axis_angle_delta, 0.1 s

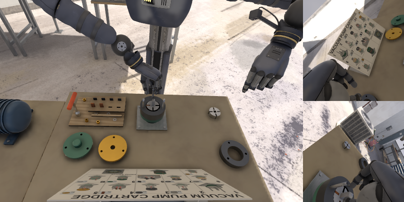R 380 64 996, 26 15 -96, -23 97 9, 12, tips 18 26 125, 16 62 125, 7 44 74, -10 40 66, -21 39 60. L 420 370 1150, 1 0 -100, -91 42 -1, 5, tips 15 -32 125, 15 -61 126, 7 -44 74, -10 -40 66, -21 -39 59. Base. Camera 864 145 1490, -65 -11 -75, -23 97 6

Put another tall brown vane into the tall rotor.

right position: 0.4 -2.2 0.6; rotation: -0.04 0.17 -0.98 10.2; gripper: 0.5; thumb: -0.2 0.6 0.0; index: 0.0 0.0 0.0; middle: 0.0 0.0 -0.1; ring: 0.0 0.0 0.0; little: 0.0 0.0 0.0
left position: 0.0 0.0 0.0; thumb: 0.0 0.1 -0.1; index: 0.0 0.0 -0.1; middle: 0.0 0.0 0.0; ring: 0.0 0.0 0.0; little: 0.0 0.0 0.0
base: 0.0 0.0 0.0
